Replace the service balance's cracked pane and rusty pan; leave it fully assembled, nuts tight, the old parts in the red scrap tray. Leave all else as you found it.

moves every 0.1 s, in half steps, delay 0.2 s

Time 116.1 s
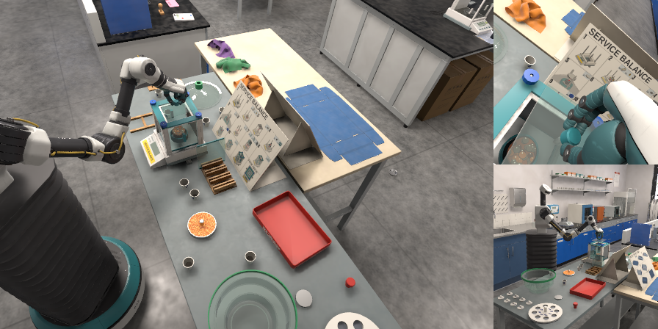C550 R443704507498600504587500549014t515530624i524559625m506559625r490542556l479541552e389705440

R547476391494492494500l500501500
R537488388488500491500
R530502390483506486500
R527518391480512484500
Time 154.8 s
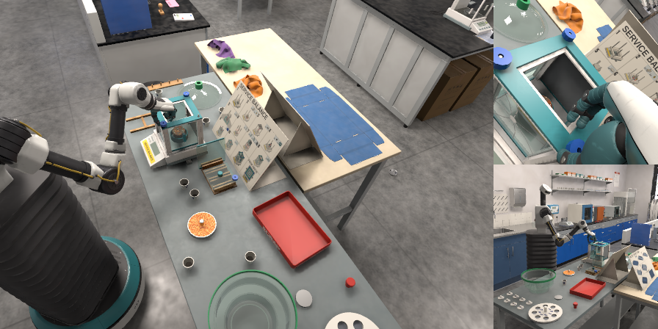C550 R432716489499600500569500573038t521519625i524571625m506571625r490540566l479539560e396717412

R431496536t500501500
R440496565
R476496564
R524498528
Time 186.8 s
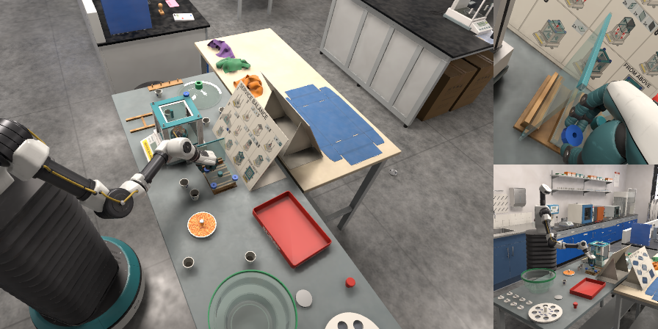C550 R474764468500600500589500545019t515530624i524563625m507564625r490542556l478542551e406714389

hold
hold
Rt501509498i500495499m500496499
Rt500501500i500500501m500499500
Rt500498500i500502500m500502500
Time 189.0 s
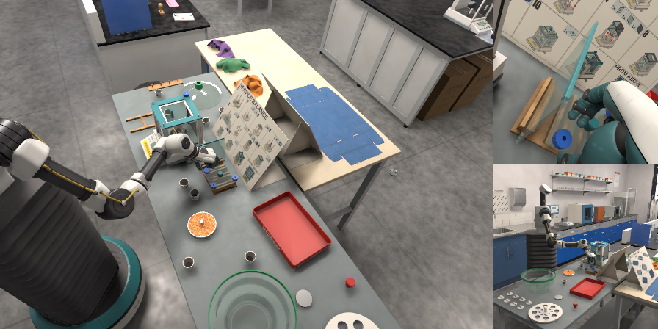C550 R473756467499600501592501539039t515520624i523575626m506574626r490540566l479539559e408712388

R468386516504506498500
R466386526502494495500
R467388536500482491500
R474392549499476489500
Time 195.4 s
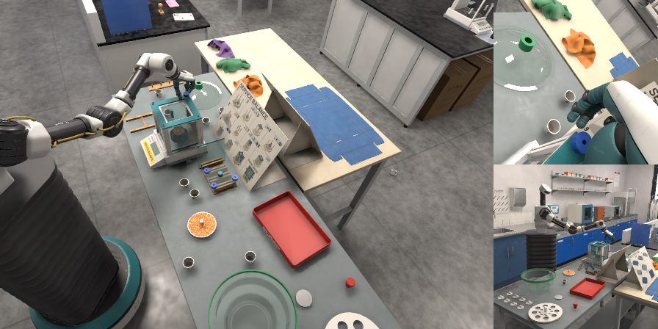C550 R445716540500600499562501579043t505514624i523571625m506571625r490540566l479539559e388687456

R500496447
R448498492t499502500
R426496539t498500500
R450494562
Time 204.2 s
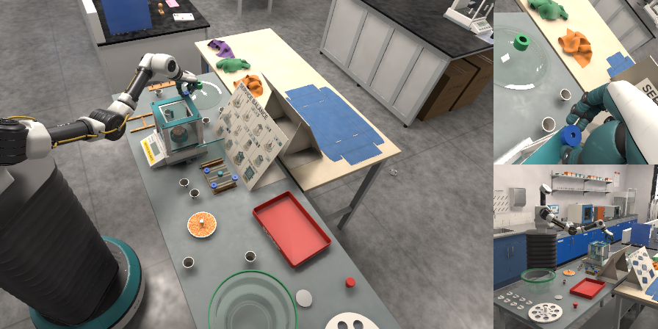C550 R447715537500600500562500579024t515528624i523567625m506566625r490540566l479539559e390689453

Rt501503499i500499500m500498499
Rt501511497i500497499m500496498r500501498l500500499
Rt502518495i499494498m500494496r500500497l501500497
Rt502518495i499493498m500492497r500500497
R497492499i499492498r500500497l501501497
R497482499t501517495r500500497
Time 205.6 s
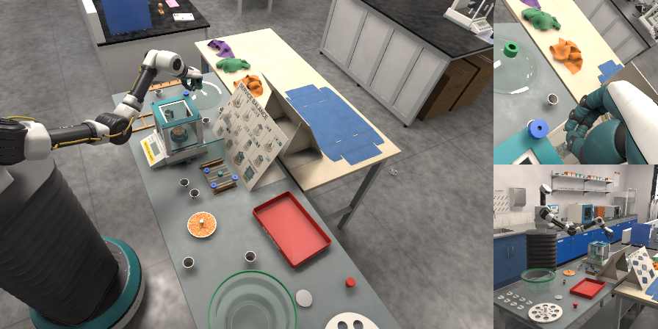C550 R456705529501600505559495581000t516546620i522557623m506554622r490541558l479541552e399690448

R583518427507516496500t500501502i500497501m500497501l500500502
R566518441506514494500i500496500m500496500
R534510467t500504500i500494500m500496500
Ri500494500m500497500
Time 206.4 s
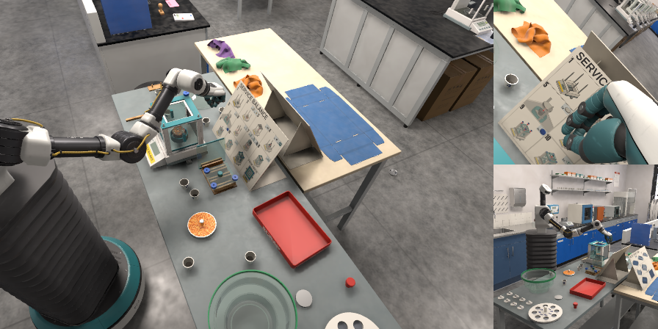C550 R479708511504599510567490574000t515542624i524552626m506551625r490540566l478539559e412693432

R459476555496496502500t500479501i501516501m501519501r500500501l500500501
R440476570494494501500t500479501i500517501m500518501
R425480576492494502500i500511500
R417486573490494503500
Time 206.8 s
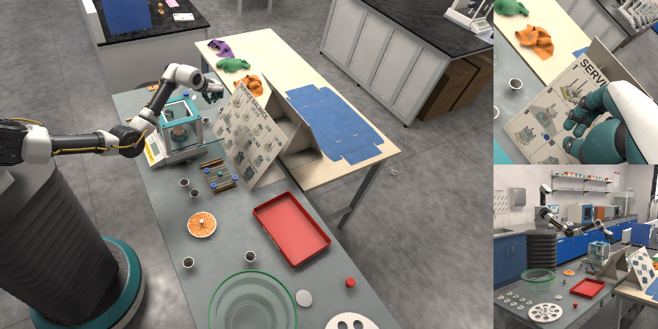C550 R476706516503600509566491575013t515534625i524562626m507562626r490540565l479539559e409690438

R411494563491496505500
R408498553493496504500
R417504539495498503500
R436510529496498500500
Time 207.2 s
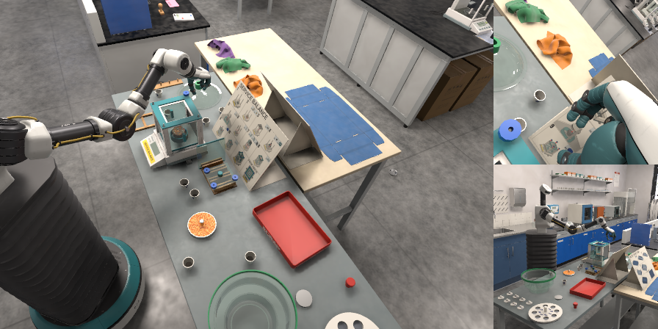C550 R460704530501600503563497577036t515521625i524573626m507572626r490540566l479539560e399685451

R461510517
hold
R496498500
hold
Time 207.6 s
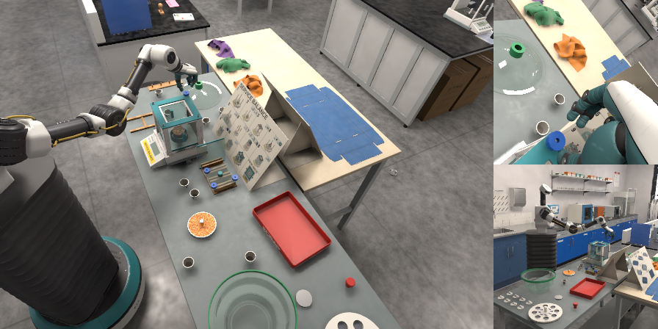C550 R447706537500600500562500578037t515521625i524573626m507572626r490540566l479539560e391686455

hold
R496512497
R495530498
R495542498
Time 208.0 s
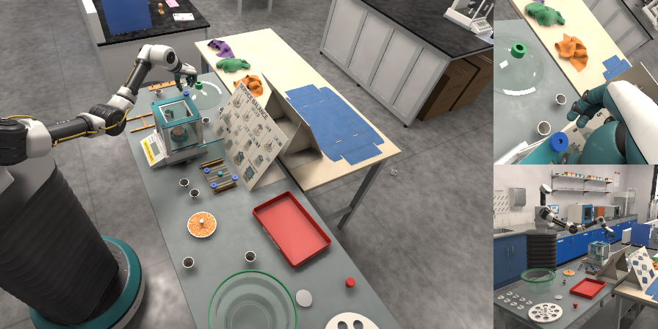C550 R447706537500600500562500578037t515521625i524573626m507572626r490540566l479539560e391685455

R496536497
R496522497
R496506497
hold
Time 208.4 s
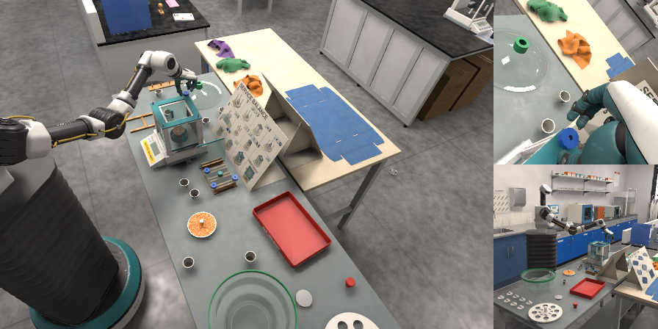C550 R447713537500600500562500578037t515521625i524573626m507572626r490540566l479539560e390689454

hold
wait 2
R482500512499500498500t500502500i500498500m500499500
R469502526
R476500531t500501500
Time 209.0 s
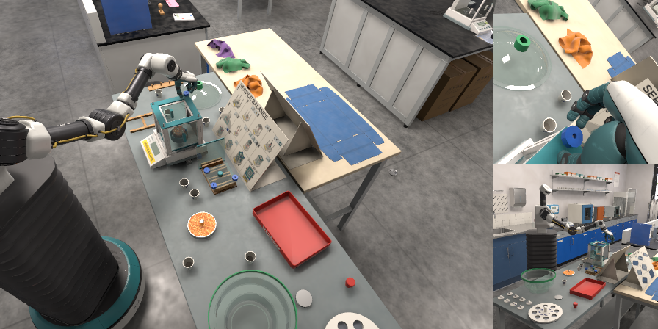C550 R447715537500600500562500578037t515521625i524573626m507572626r490540566l479539560e390689453

R503496521
R543496483
R565496448
R541496434
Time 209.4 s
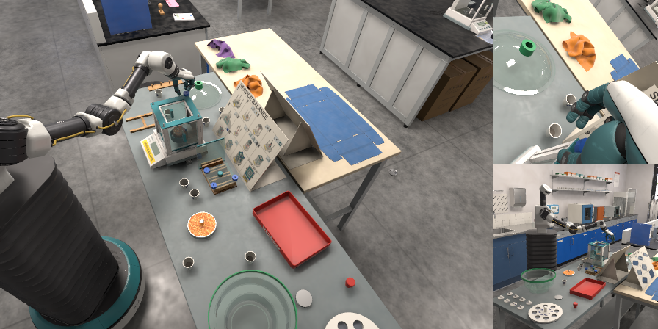C550 R445716542500600499562500578034t515522625i524571626m507572626r490540566l479539560e389685457

R497496449t496505499
R442498498
R421496544t500501500
R450494562
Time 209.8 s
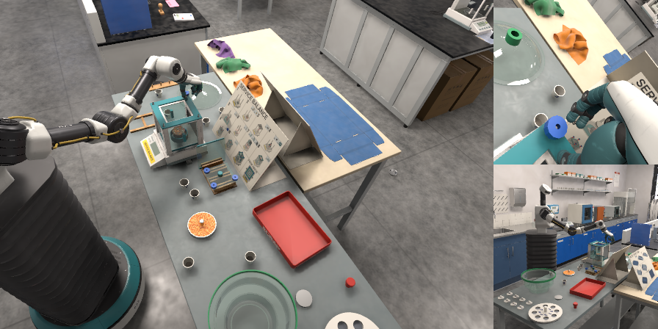C550 R450716532500600500562500578034t515522624i524571626m507572626r490540566l479539560e391693450

R497496548m500498499
R552494499
R572496453
R546494434
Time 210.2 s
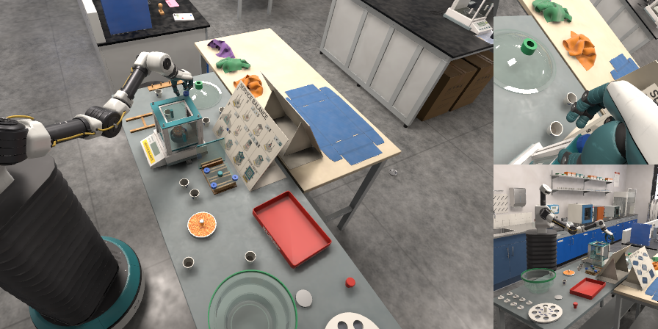C550 R443716541500600499562500578034t515523624i524571626m507572626r490540566l479539560e387687456

R499496448
R443496500
R421496544
R448494563
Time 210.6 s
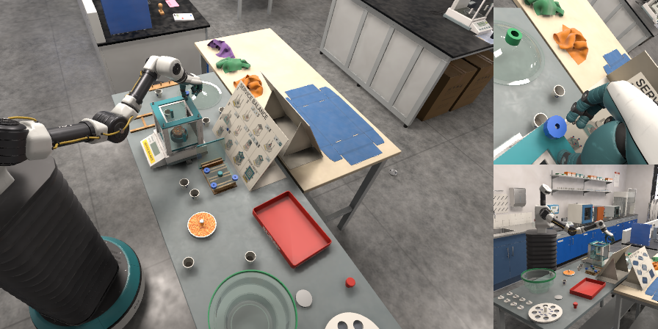C550 R452715532500600500562500578034t515522625i524571626m506571625r490540566l479539560e393691451

R497496548
R551494497
R572496453
R546496434
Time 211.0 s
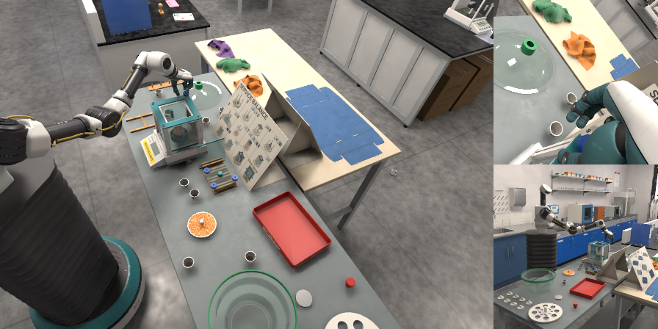C550 R443715541500600499562500578034t515522625i524571626m506572625r490540566l479539560e387687456

R497496449t498505499
R442498498
R420496542
R446494548
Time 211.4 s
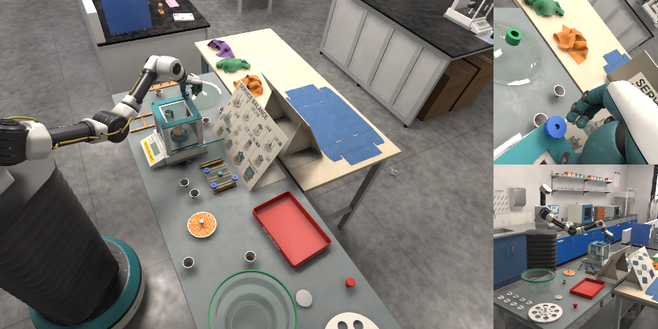C550 R452715532500600500562500578034t515522624i524571626m506571625r490540566l479539560e393691451

R493496524t500499500
R527494494
R531496481
R518496483
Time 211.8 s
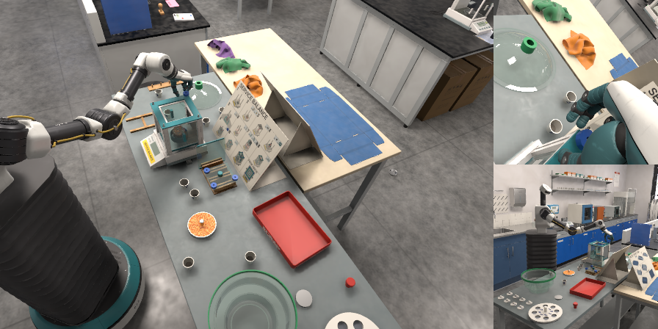C550 R443715539501600499562500578034t515523624i524571626m506572625r490540566l479539560e387690455

hold
hold
hold
hold
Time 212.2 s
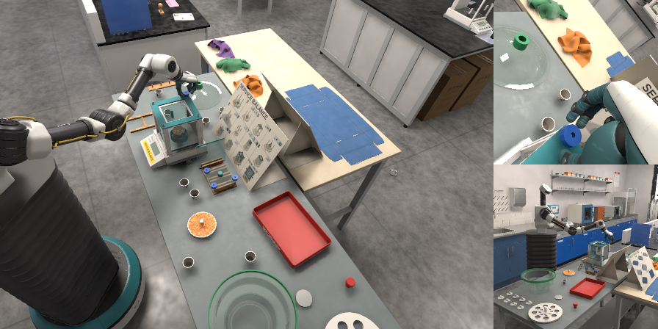C550 R448715536500600500562500578034t515522624i524571626m506572625r490540566l479539560e390689453

R498494496
R498492496t500504500i500493499m500495500
hold
R496494497502498499500t500504500i500494500m500495500
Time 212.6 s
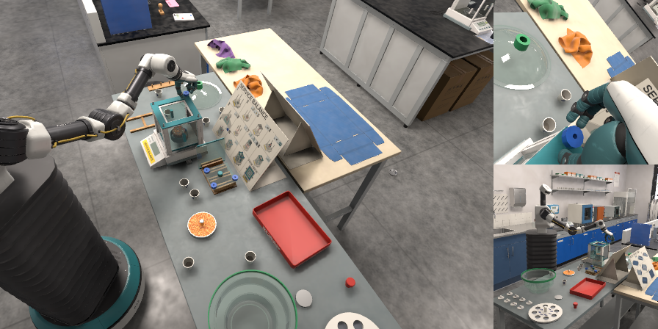C550 R447715537500600500562500578034t515522624i524571626m506572625r490540566l479539560e390689453

Rt500504500i500496500m500495500
Ri500496500m500495500
Rt500504500i499500500m500495500
Rt500502499i499498499m500498499
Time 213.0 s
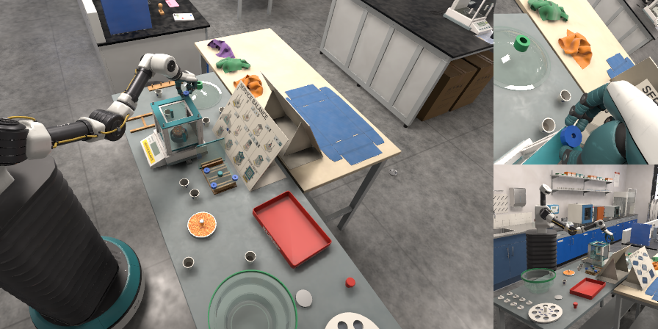C550 R447715537501600500561499579023t515527624i524564626m506565625r490540566l479539560e390690453

Rt501508498i499495499m500496498r500500498l500500498
Rt501511497i499493498m500495497r500500497
Rl501500497
R496494497t501511497i499493498m499494498r500500497
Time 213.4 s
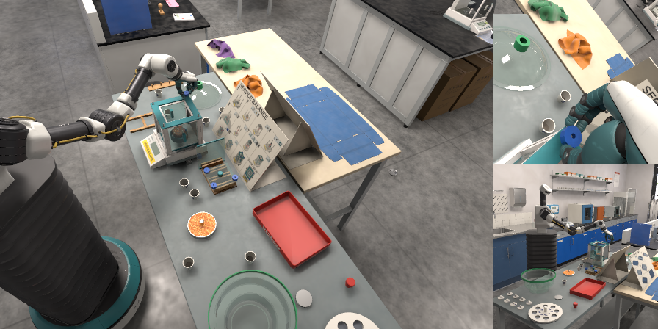C550 R447715537501600500561499579020t515528624i524564625m507564625r490540566l479539559e390690453

R496484497r500500497l501501497
R498470496500502500500t500511497
R509454488502504499500t500511497i499493498m500494498r500500497l500500498
R523450476503506496500t500512497l500500498
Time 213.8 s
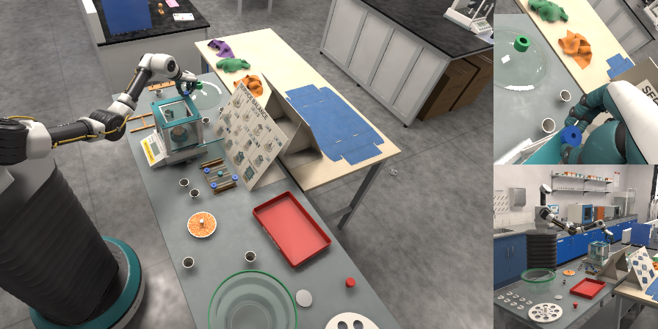C550 R447714537500600500561499579019t515529624i524563625m506563625r491540562l479539556e390690453

R547452453504506498500r499500497l500500498
R566460434501508502500t501513497i498493498l500501498
R581474419502510504500m500493498r500501498
R582490416502510504500i498492498m500493497l500501499
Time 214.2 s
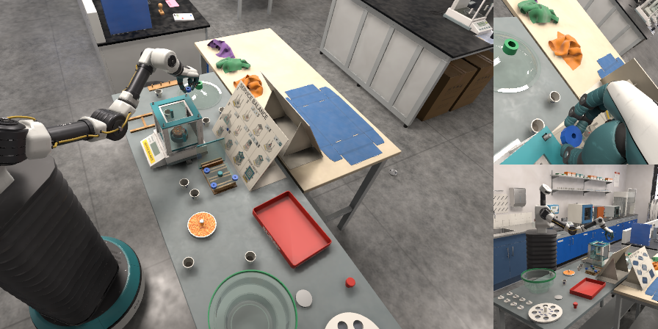C550 R452706533502600502564497577019t515529624i524562625m506563625r490540559l479540553e394689452

R582504416503512501500t501514496r500501499l500501499
R579510420504514498500r499501499
R579520420504516495500
R576526419503516494500t502515495r500502499
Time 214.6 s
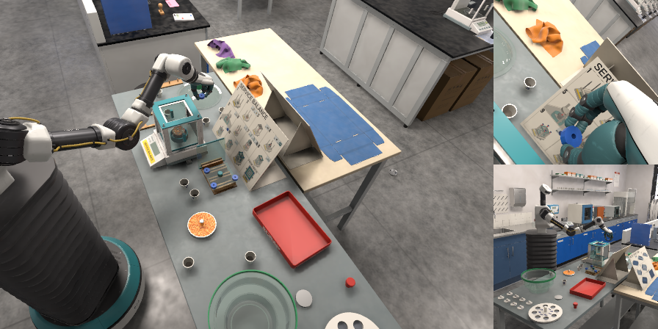C550 R468704517500600503569498572019t515529624i523562625m506563625r490541557l478541551e406690442

R572536419502518492500m500493497
R567542419500518491500t501516495i499491497
R559554421496520493500
R552562425494520497500
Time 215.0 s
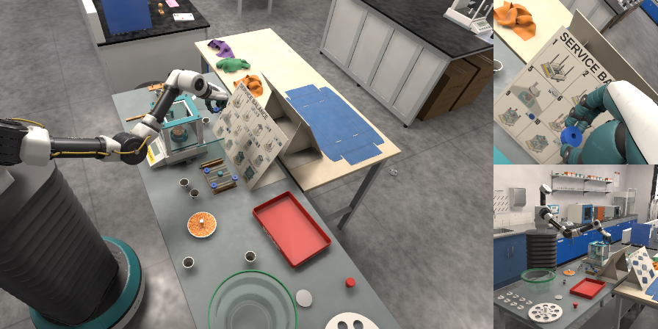C550 R484710502504600505577494564018t515529624i524562626m506563625r490543556l478542551e414693428

R539578430491520500500
R527588437489520504500
R507598450488516507500
R495602462491512509500
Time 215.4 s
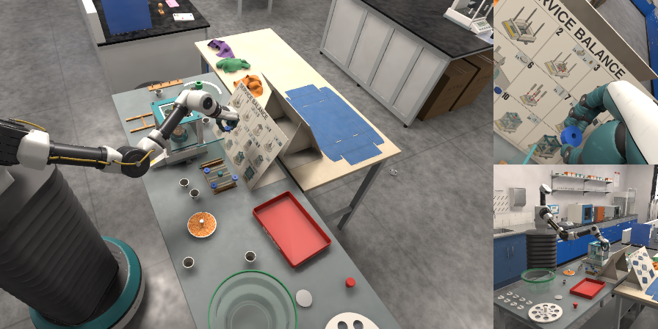C550 R496722487507600501584494553018t515529624i524562625m506563625r490543556l478541551e418696418

R485608472502508508500
R483604477512504505500
R487584484
R493558492
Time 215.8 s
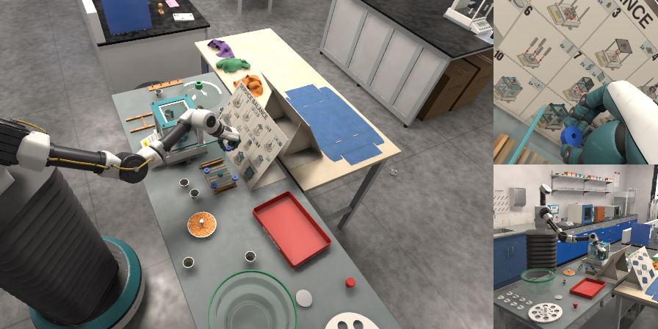C550 R496743479501600495589501546018t515529624i524562625m506563625r490543556l478541551e415700415

R496530500502500499500
hold
hold
hold
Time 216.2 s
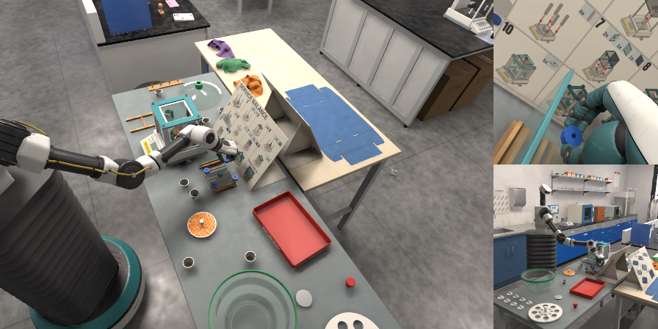C550 R495757478500600500589500545018t515529624i524562625m506563625r490543556l478541551e413704413

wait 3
R497494499
hold
hold
R496514497
R494532497
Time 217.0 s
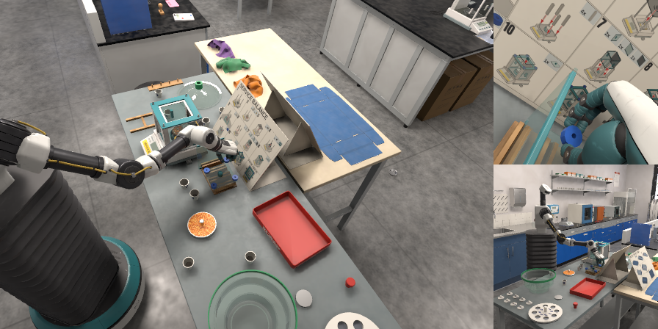C550 R495757478500600500589500545018t515529624i524562625m506563625r490543556l478541551e413704413

R494540497
R495526498
R496514500
hold
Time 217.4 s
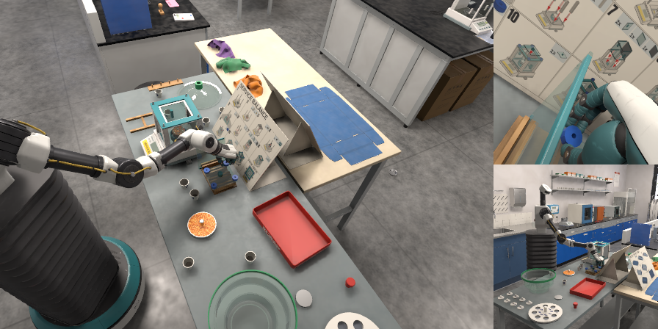C550 R495763478500600500589500545018t515529624i524562625m506563625r490543556l478541551e411705414

hold
Rt502515496
hold
Rt501508498i499496499m500496499
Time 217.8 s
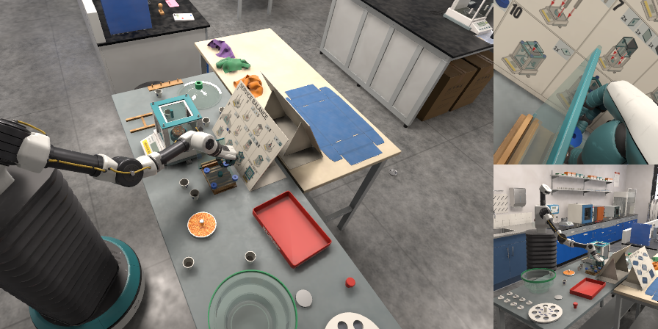C550 R494765478500600500589500545018t514529624i524562625m506563625r490543556l478541551e411705415

Rt500501500i500501500m500500501
Rt500498500i500502500m500502500
Rt500496500i500504500m500504500
Rt500494500i500508500m500507499r500499502l500499501
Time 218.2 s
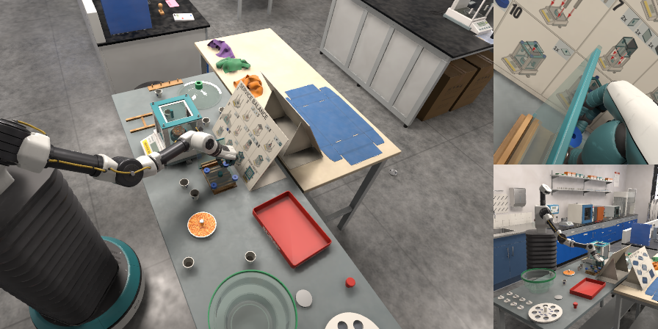C550 R495764478500600500589500545020t515528624i524563626m506564626r490543556l478541551e411705415

Rm500507500r500497503l501497503
Rt500498500m500504500r500498506l500498505
Ri499501500m500501500r500499504l500499503
Rl500500502
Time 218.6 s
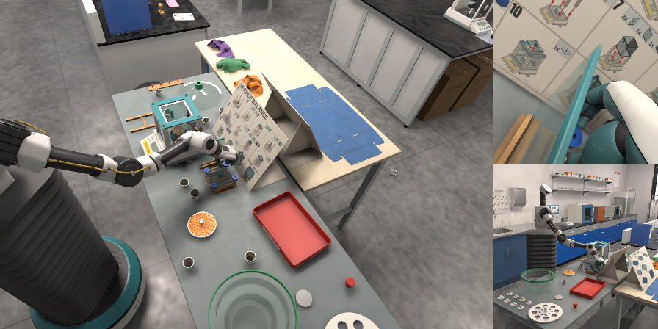C550 R495765478500600500589500545033t514522624i524571626m506571625r490541558l479539553e411705415

Rr500500502l501500502
hold
Rr500500502
Rr500500502l500500502
R498492496t501504500i500496500m500496500r500500503l500500502
R498476496i500497500m500498500r500500502
R498456496i500497500m500497500l500500501
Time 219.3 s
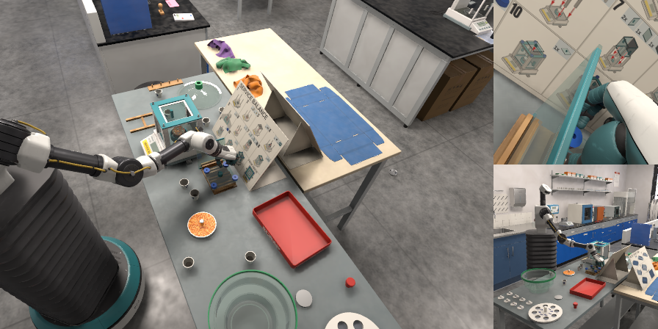C550 R494765478500600500589500545034t514522624i523571626m506571625r490541564l479539558e411705415

R497442499498498501500t500504499i500497499m500498499
R496436497496492500500t500499500i500499500m501500500
R500430491481478499500t500505499i500497499m500498499r500500499l500500499
R505426484470460499500t501510498i500494499m500495499r500500497l501500497
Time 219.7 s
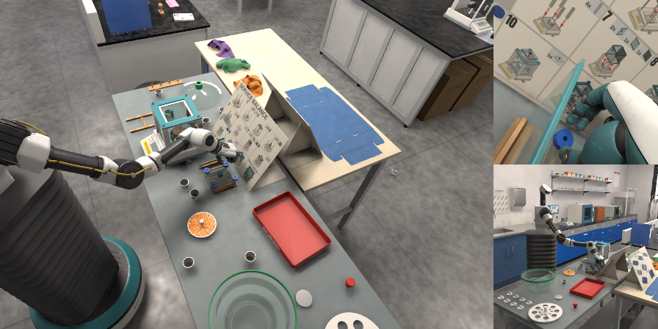C550 R495757478500600499589500546024t515528624i523567625m506567625r490541566l478539559e413704412

R508420477462450498500t501515496i499492498m499493498
R507422471461446499500t499495501i500503501m500502501r500500502l500500501
R506426465461448499500r500500502l500500502
R506426462461446499500t499489503
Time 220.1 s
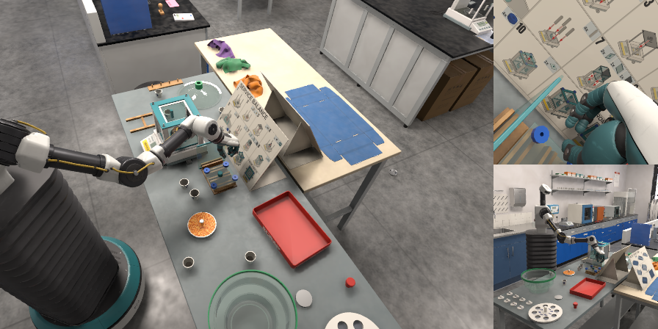C550 R496743474504598480574510567008t516538621i523560624m506562623r490540563l479539557e418698413

R507426459461446499500r500500501l500500501
R506426458462446501500
R505430456463448500500
R504430454463446500500
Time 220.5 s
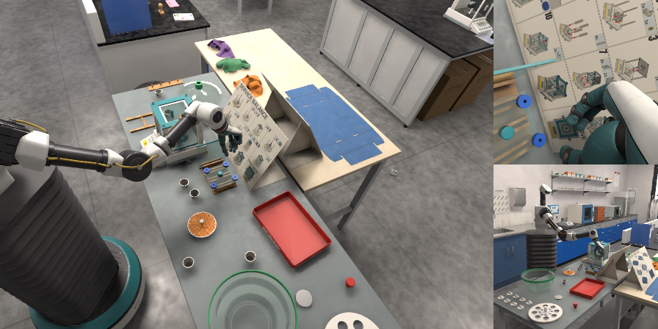C550 R499729466517589459546530584026t515526624i523567625m506567625r490540566l479539559e422692414

R504428454462446501500
R504428454462446501500
R504428454462446501500
R506430453463448500500
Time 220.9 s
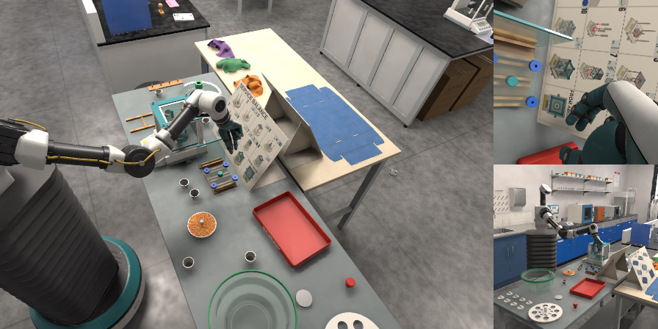C550 R501717458532579448519549585026t515526624i523567625m506567625r490540566l478539560e424688414

R505436456466452501500
R502448462471460502500
R500466475482476501500
hold
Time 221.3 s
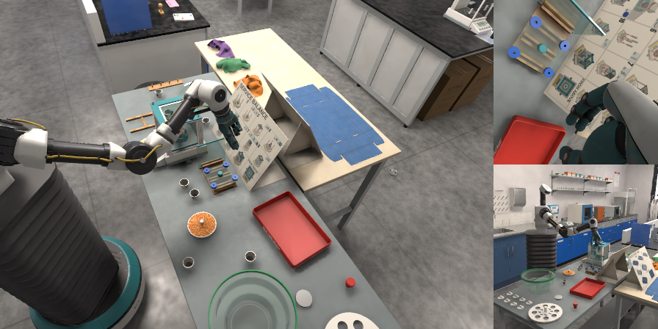C550 R503704449552565445491568572026t515526624i523567625m506567625r490540566l478539560e427684413

hold
hold
R497496499500500500500
hold
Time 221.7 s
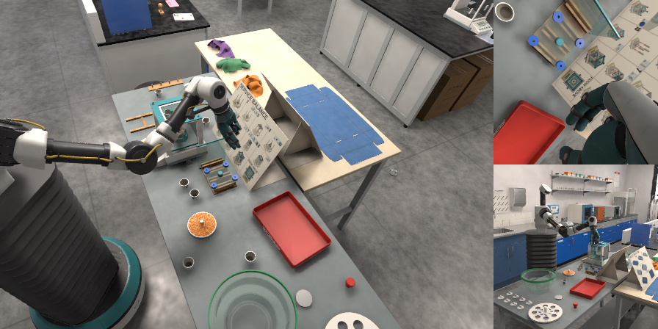C550 R504700446558561446483574565026t515526624i523567625m506567625r490540566l478539560e428683413

B501501499
B504504498
B507509495
B511514491
